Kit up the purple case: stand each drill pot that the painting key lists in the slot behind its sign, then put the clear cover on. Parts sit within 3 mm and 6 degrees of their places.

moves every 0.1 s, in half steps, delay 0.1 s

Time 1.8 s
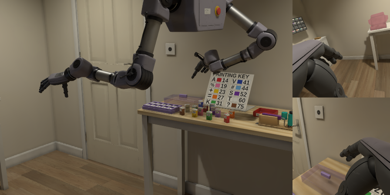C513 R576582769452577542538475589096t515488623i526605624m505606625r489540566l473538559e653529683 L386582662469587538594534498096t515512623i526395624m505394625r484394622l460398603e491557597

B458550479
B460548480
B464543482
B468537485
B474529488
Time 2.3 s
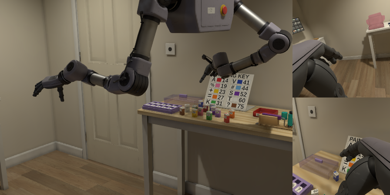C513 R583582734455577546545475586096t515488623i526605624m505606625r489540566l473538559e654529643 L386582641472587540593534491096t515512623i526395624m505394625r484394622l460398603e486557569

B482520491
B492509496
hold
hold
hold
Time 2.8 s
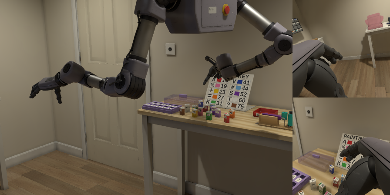C513 R585582722456577547547475585096t515488623i526605624m505606625r489540566l473538559e653529628 L386582633473587541593534489096t515512623i526395624m505394625r484394622l460398603e484557558

hold
hold
R500502500 L500502500
R500510500e500510500 L500510500e500510500
R500524500e500524500 L500524500e500524500
R500538500e500538500 L500538500e500538500
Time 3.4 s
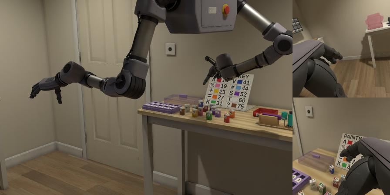C513 R585583722456577547547475585096t515488623i526605624m505606625r489540566l473538559e653529628 L386583634473587541593534489096t515512623i526395624m505394625r484394622l460398603e484558558

R500550500e497546499 L500550500e501544502
R500552500e497546499 L500552500e504544502
R500548500e497544499 L500548500e501544502
R500542500e500542500 L500542500e500542500
R500540500e502542499 L500540500e500542500
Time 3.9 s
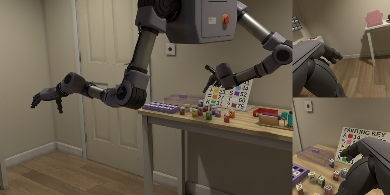C513 R585595722456577547547475585096t515488623i526605624m505606625r489540566l473538559e653541628 L386595634473587541593534489096t515512623i526395624m505394625r484394622l460398603e484568559

R500542500e500542500 L500542500e500542500
R500544500e500542500 L500544500e500542500
R500542500e500542500 L500542500e500542500
R500538500e503538501 L500538500e499540498
R502536499e503540501 L500536500e499542498
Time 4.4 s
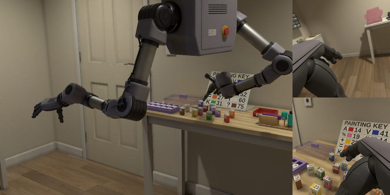C513 R585606722456577547547475585096t515488623i526605624m505606625r489540566l473538559e652552628 L386606634473587541593534489096t515512623i526395624m505394625r484394622l460398603e484579559

R502530499e505538501 L500530500e495542496
R500516500 L500516500
hold
hold
hold
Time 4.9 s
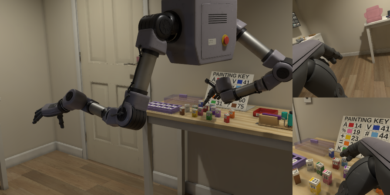C513 R585611722456577547547475585096t515488623i526605624m505606625r489540566l473538559e653559628 L386612634473587541593535489096t515512623i526395624m505394625r484394622l460398603e484587558

R500502500
Rt500501500i500499500m500499500
R491500508t500504501i500496501m500496500
R481500519t500507501i499493501m500493500
R471500525499502498500t500509501i499491501m500490500
R469500526497502495500t500510500i499490500m500489500
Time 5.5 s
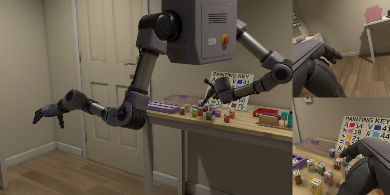C513 R583612724456577547547475585095t515492624i525601625m505602625r489540566l473538559e651561628 L386612634473587541593534489096t515512623i526395624m505394625r484394622l460398603e484587558

R469500526495504491500t500510500i499490500m500489500
R470502527495506487500t500511500i499490500m500489500
R474502523492508484500t500511500i499490500m500489500
R476502519490510480500t500511500i499490500m500489500
R480504517489512478500t500511500i499490500m500489500
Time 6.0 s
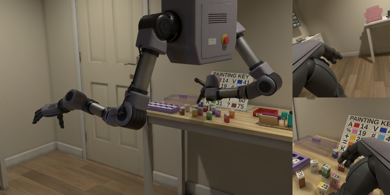C513 R576612730466582545548474584061t515508624i524584626m505585625r489540566l473538559e634575627 L386612634473587541593535489096t515512623i526395624m505394625r484394622l460398603e484587558

R480504517488512477500t500510500i499489500m500489500
R480506514488512477500t500510500i499495500m500495500
R482506513488512477500t500502500i499495500m500495500
R482508513488512477500t500503500i500497500m500497500
R483508515488510477500t500501500m500499500
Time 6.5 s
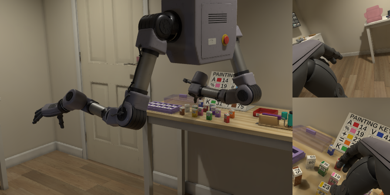C513 R572614734487591539552473581035t515522624i523572626m505572625r489540566l473538559e612586629 L386612634473587541593535489096t515512623i526395624m505394625r484394622l460398603e484587558

R483510515487510478500t500510498i500494498m500496498r500501498l500500499
R483514515488512479500t500501500i500499500m500499500r500501500l500499500
R482516513490510480500t500502500i500499500m500498500
R486518511491508482500t500497501i500502501m500501501r500500501l500500501
R489518509493506488500i500501500
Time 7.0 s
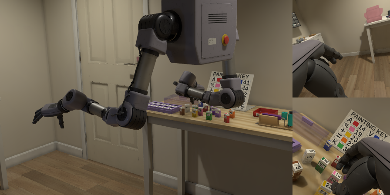C513 R568617737509595529554471579027t515526624i522568625m505568625r489541566l473537559e596591637 L386612634473587541593535489096t515512623i526395624m505394625r484394622l460398603e484587558

R492514507495506491500
R494510506
hold
hold
hold
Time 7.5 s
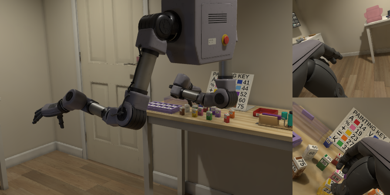C513 R566620739517595525555470578029t515525624i522569625m505569625r489540566l473538560e591592641 L386612634473587541593534489096t515512623i526395624m505394625r484394622l460398603e484587558

R505518501
R509538504499502498500
R509546504
R504544502500502500500t500502500i500498500m500498500
R502536499t500505500i500495500m500495500
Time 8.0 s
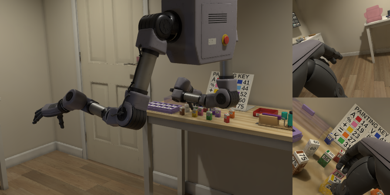C513 R568626739518595524555470578029t515525624i522569625m505569625r489540566l473538560e593592642 L386612634473587541593534489096t515512623i526395624m505394625r484394622l460398603e484587558

R502524499t500505500
R500512500t500505500i499495500m500495500
Rt500504500i499495500m500495500
Rt500504500i499495500m500495500
R500500500t500501500i500499500m500499500
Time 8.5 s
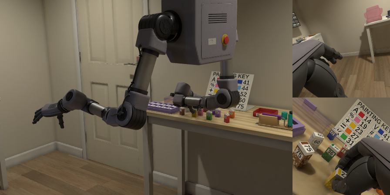C513 R568632739518595524556470577017t515531625i522563626m505562626r489540566l473538560e594592642 L386612634473587541593534489096t515512623i526395624m505394625r484394622l460398603e484587558

Rt501508498i500497499m500498499r500500499l500500499
R500498500t501514495i500494497m500495497r500500497l500500497
R500486500t502518494i499491497m500492496
R500468500r500500497l500500497
R500444500m500492497r500500497l500500498
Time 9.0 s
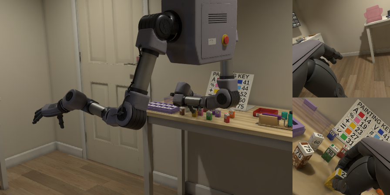C513 R568631739518595524556470577014t515532624i522561625m505561625r489540564l473538557e594592642 L386612634473587541593534489096t515512623i526395624m505394625r484394622l460398603e484587558

R498428504i499491497l500500498
R487430517503500501500r500500497l500500498
R476444533
R460464557504502500500r500501497l500501498
R446480577507502500500
